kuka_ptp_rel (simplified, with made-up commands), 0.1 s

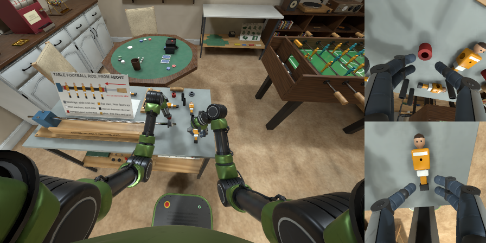R joints -12 11 109 40 -105 118, 502 -62 848, 2 -1 -100, 1 -100 1, 33, tips 0 -26 145, 12 24 146, -12 25 146. L joints -5 21 94 -2 -72 -154, 661 137 845, 7 -26 -96, 97 26 0, 35, tips 0 27 145, 12 -25 147, -12 -26 146. Torso joints 548. Base. Camera 106 5 1543, 57 4 -82, 6 -100 0

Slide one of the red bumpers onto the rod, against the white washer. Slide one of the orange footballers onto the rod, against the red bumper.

R: PTP_REL {A1 -0.07, A2 -0.01, A3 0.01, A4 -0.02, A5 0.03, A6 0.05}
R: GRIP(33.1)
L: GRIP(35.4)
